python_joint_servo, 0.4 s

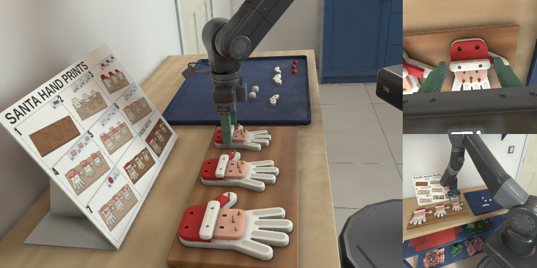R joints -6 56 75 0 48 30, 631 -4 54, 0 0 -100, -40 -92 0, 77. Torso joints 455. Base. Camera 837 841 497, -14 -88 -46, -97 21 -10
arm.servo_j([-0.107, 0.984, 1.316, 0.001, 0.840, 0.520])
arm.gripper.move(0.077)
torso.move(0.455)
base.move(0.000, 0.000, 0.000)

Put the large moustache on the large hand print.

arm.servo_j([-0.077, 0.931, 1.359, 0.001, 0.851, 0.489])
arm.gripper.move(0.090)
